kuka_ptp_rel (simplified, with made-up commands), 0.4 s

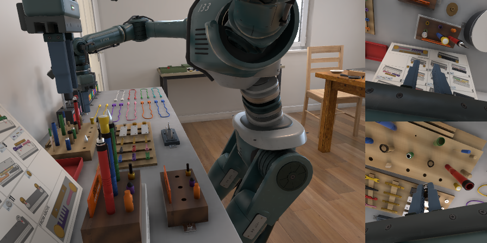R joints 94 33 -103 86 -86 81 14, 515 -165 122, 0 -1 -100, 62 -78 1, 9. L joints 128 74 -108 111 -74 102 -137, 381 356 291, 1 -1 -100, -9 100 -1, 27. Torso joints 391. Base. Camera 232 785 354, -6 -95 -30, -100 7 -5

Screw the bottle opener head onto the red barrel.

R: PTP_REL {A1 3.76, A2 0.65, A3 2.73, A4 -3.95, A5 3.07, A6 5.17, A7 -47.89}
R: GRIP(0.4)
L: PTP_REL {A1 -0.09, A2 0.01, A3 -0.06, A4 0.06, A5 -0.08, A6 -0.13, A7 0.02}
SET_torso({t1 0.9})
